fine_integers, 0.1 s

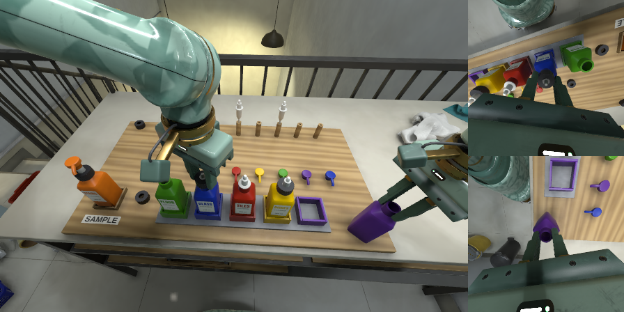R 349 -287 137, -3 11 -99, 97 25 0, 24. L 386 69 161, 0 0 -100, 51 86 0, 31. Base. Head 2 50. Camera 188 3 464, 64 2 -77, 4 -100 0
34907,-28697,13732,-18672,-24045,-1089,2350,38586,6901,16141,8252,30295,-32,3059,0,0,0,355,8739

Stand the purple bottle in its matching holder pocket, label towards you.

34857,-28712,14034,-18671,-24039,-1078,1992,38589,6875,16020,791,31388,0,2069,7,-15,1,353,8739
